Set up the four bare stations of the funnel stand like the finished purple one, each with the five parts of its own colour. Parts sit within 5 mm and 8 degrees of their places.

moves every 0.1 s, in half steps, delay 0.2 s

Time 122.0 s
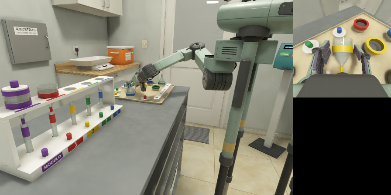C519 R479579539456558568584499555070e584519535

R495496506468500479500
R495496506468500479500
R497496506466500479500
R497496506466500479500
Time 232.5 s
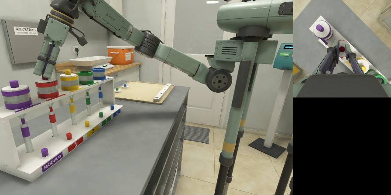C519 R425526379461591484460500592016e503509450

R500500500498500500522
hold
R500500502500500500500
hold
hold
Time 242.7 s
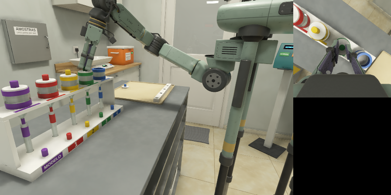C519 R441527423466594492477500597024e513510490

hold
R502488500
R506466503
R510450517500504500500
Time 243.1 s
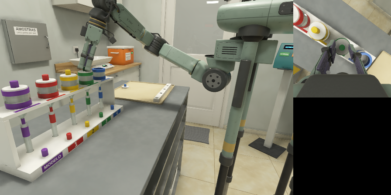C519 R441526423466594492477500597038e514509490

R514450546500508500500
R517462574500510498500
R519476596500512498500
R520492606500512500500
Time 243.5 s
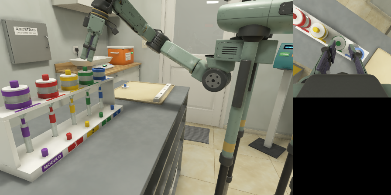C519 R444517431466594494482500598038e518505493

R520504610500514500500
R520512608500514500500e542522562
R518518606500514498500e543526558
R518524606502514498500e543526554
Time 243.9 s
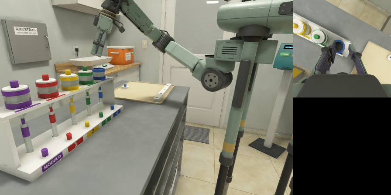C519 R448516451465594496490500600038e525506503

R516528608502516500500
R516530606500516500500
R516534604500516498500
R517536600500516498500e556514542
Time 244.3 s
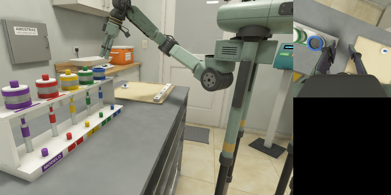C519 R452521473465594500501500600038e534512515

R516540604502516500500e565504538
R516538602500516500500
R517542600500516500500
R517544598500516500500
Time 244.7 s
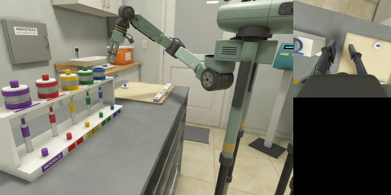C519 R455529495466594504512500599038e546515524

R517548600502516498500
R515546598500516500500
R515548596500514500500
R517552596500514500500
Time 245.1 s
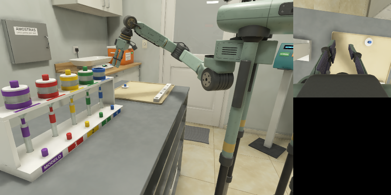C519 R458538516467594508524500597038e556521530

R515554594500516500500
R515558592502516500500
R514560590502514500500
R514564586500512500500
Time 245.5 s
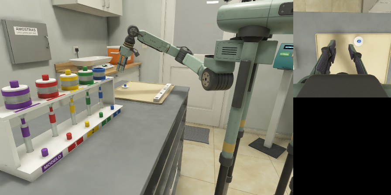C519 R462549536468594511534501594038e563527534

R513570578500512500500
R511566557500510500500
R505552533502508500500e510532505
R503532514e504522504
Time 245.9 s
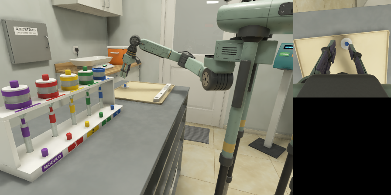C519 R465563553469594514542500591038e568535536

hold
R500502500
hold
hold
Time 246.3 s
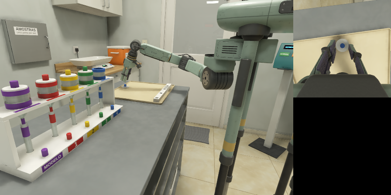C519 R465569556469594515545500590038e570539537

R500500500
R500502500
R500520502498502500500
R500538504
R500544504
R500536500
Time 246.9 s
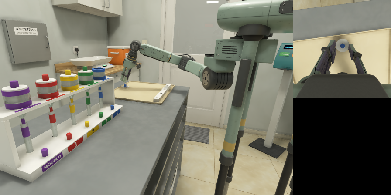C519 R465571556469594515545500589038e570540537

R500522498
hold
R500500502
hold
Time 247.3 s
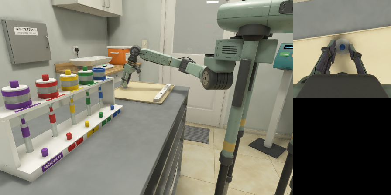C519 R465578556470594515545500589038e571544538

hold
hold
R500500500500500500471
hold
hold
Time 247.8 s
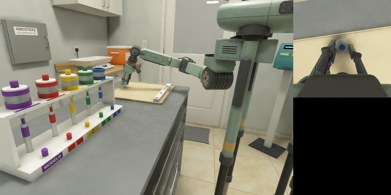C519 R465578556469594515545501589038e571544538

hold
hold
hold
hold
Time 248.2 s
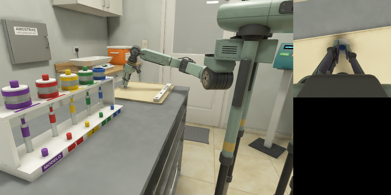C519 R465578556470594515545501589016e571544538

hold
R500486496
R499460492500496500500
R496434476500492500500
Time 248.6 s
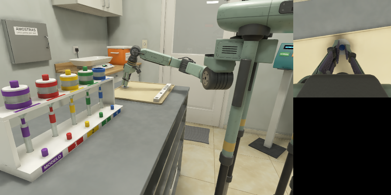C519 R465578556470594515545501589015e571544538

R494422453500490498500
R490418433500486500500
R489422423500484500500e477466492
R488426416500484500500
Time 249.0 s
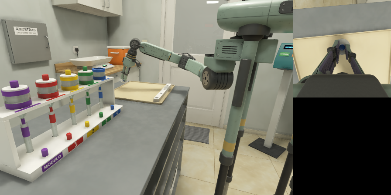C519 R464564549469594513540500592015e569537537

R486428410500484500500
R486430410500484500500
R488434410500482500500
R487436408498482500500
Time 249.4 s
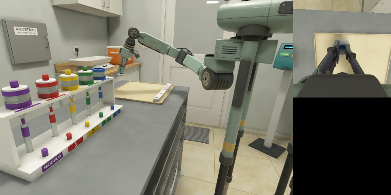C519 R462549531467594510529500596015e564530535

R487438404498482500500
R485440404500482500500
R485442402500480500500
R485444400500480500500
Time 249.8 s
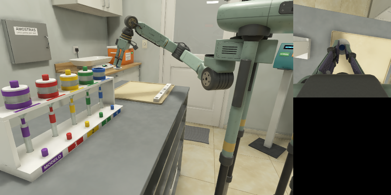C519 R459535512466594506517500599015e557521531

R485448400500482500500
R485452400500482500500
R486456398498482500500
R486460394500482500500
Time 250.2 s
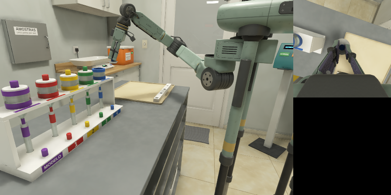C519 R456524491466594501503499600015e548513524

R486466392500484500500e448478451
R484474392500484500500
R484486390498484500500
R484500392500484500500
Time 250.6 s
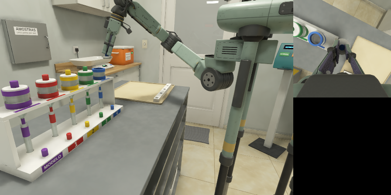C519 R453516469466594497490500600015e538507515

R487520402500486502500
R489534425498488502500
R494544459498492500500
R497538486
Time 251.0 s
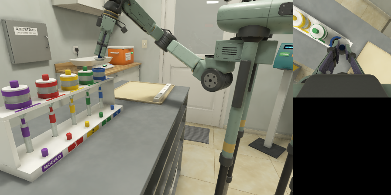C519 R450517447467594494480499598015e528504505

R500522496500498500500
hold
hold
hold
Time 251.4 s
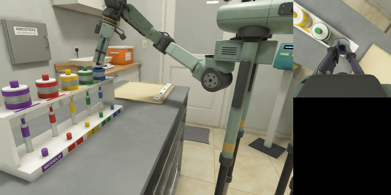C519 R449524444467594492477500597015e526508505

R498502502
R498506504498500502500
R498514502
R500518502
R500514500
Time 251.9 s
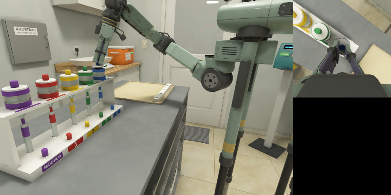C519 R449524444466594492477500597015e526508506

hold
hold
hold
R500500500500502500540
R500500500500502500540
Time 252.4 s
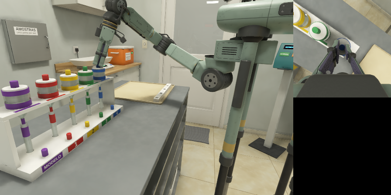C519 R449527444466594492477500597015e526510507

R500500500500500500540
R500500500500500500540
hold
hold
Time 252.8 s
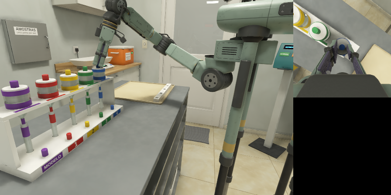C519 R449527444466594492477500597032e526510507

hold
hold
hold
hold
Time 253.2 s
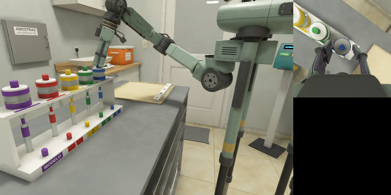C519 R449527444466594492478500597060e526510507

R502488500
R506468501
R518452502
R538446502
R560452502
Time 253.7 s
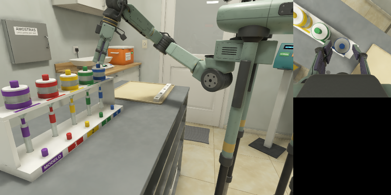C519 R450522444466594492478501597060e527508506

R582466502
R594484503
R598498503
R588506502
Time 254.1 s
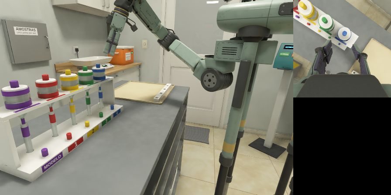C519 R464514444466594492478500597060e532503508

R568504500
R544502500
R520502500
hold
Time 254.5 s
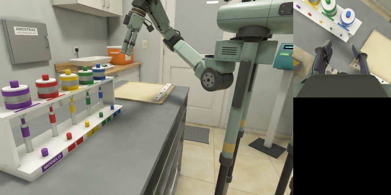C519 R480514445465593492478500597060e541504515

hold
hold
hold
hold
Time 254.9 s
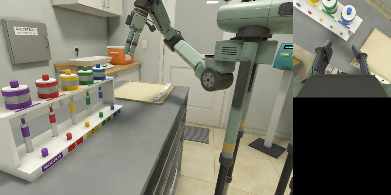C519 R481514445466594492478500597060e542504516

hold
hold
hold
hold
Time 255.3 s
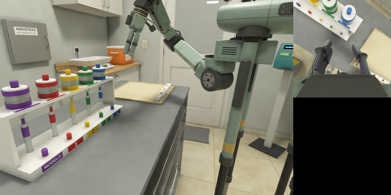C519 R481514445466594492478500597060e542504516

hold
hold
hold
hold
